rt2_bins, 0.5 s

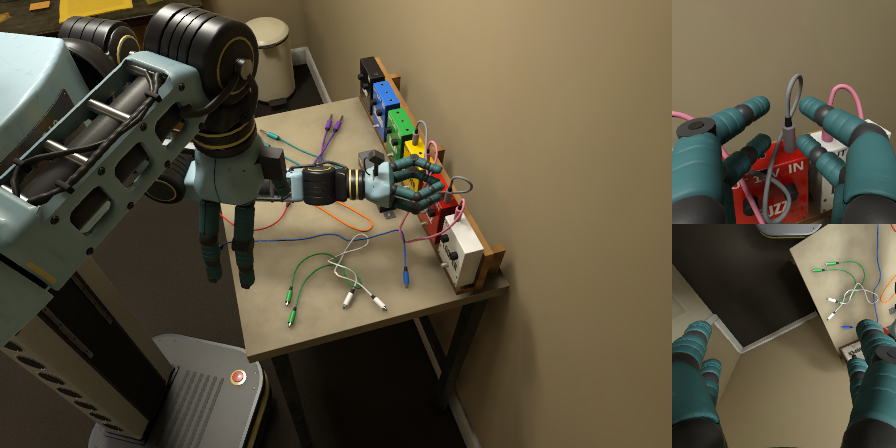R 410 -31 445, 0 0 -100, 0 100 0, 112, tips 19 -66 131, 19 66 131, -19 66 131, -19 -66 131. L 610 326 183, 98 20 1, 20 -98 -8, 22, tips 18 19 131, 19 -19 131, -19 -19 131, -19 19 131. Base. Camera 604 -349 888, -17 60 -78, 97 23 -4

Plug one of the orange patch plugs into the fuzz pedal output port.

0 128 128 128 128 128 128 0 128 128 128 128 128 128 128 128 128 128 128 128 79 133 128 113 176 176 210 128 127 129 128 128 129 128 128 128 128 127 128 128 128 128
